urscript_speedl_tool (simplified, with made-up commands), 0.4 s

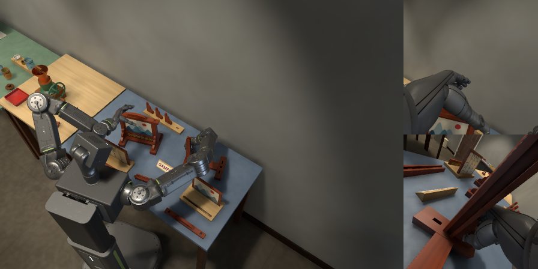R -5 1665 1096, -7 100 -6, -95 -4 32, 5, tips 13 30 104, 19 47 105, 5 48 104, -8 36 47, -18 35 43. L -291 1314 1069, 83 47 30, 19 26 -95, 81, tips 13 10 103, 18 -89 104, 3 -89 105, -11 -90 102, -24 -88 86. Base. Camera 2523, 3 81 59, 100 -4 0

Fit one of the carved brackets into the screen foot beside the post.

right: speedl(in_tool([0.000, 0.001, -0.021, -0.01, -0.01, 0.00]), a=5)
right: rq_move(255)
right: set_thumb([0.000, 0.001, -0.003])
right: set_index([0.000, 0.002, 0.002])
right: set_middle([0.000, 0.000, 0.000])
right: set_ring([0.000, 0.000, 0.000])
right: set_little([0.000, 0.000, 0.000])
left: speedl(in_tool([0.000, -0.001, 0.001, 0.00, 0.00, 0.00]), a=5)
left: rq_move(0)
left: set_thumb([0.000, 0.000, 0.000])
left: set_index([0.000, 0.000, 0.000])
left: set_middle([0.000, 0.000, 0.000])
left: set_ring([0.000, 0.000, 0.000])
left: set_little([0.000, 0.000, 0.000])
set_base([0.000, 0.000, 0.000])
